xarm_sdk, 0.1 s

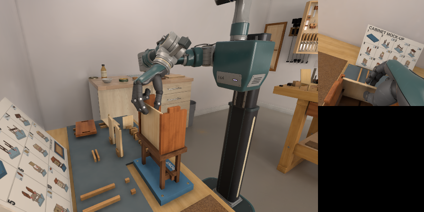R 573 107 252, 6 32 -95, 99 -14 2, 16, tips 15 31 125, 23 62 125, 6 62 126, -10 40 66, -22 39 59. Base. Camera 788 511 418, -49 -81 -32, -86 52 2
arm.set_servo_cartesian([572.6, 107.1, 252.4, 179.0, -18.8, 82.0])
arm.set_gripper_position(144)
arm.move_thumb(14.8, 31.0, 124.6)
arm.move_index(23.4, 62.1, 125.2)
arm.move_middle(6.4, 62.2, 125.6)
arm.move_ring(-9.6, 40.4, 66.0)
arm.move_little(-21.6, 38.7, 58.7)
base.move(0.0, 0.0, 0.0)

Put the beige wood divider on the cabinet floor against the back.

arm.set_servo_cartesian([572.9, 107.0, 266.9, 179.1, -18.9, 82.5])
arm.set_gripper_position(161)
arm.move_thumb(14.8, 30.7, 124.6)
arm.move_index(23.4, 63.1, 125.2)
arm.move_middle(6.4, 63.2, 125.6)
arm.move_ring(-9.6, 40.4, 66.2)
arm.move_little(-21.4, 39.1, 58.8)
base.move(-0.1, -0.2, 0.0)
